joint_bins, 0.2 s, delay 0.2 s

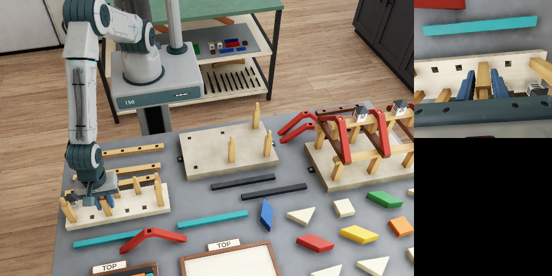R joints 19 47 3 94 -4 40 -14, 593 -161 927, 0 0 -100, 1 -100 0, 26. Torso joints 611. Base. Camera 1224 60 1816, -68 10 -73, 19 98 -4

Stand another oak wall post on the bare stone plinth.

128 123 128 128 128 133 128 1 128 128 128 128
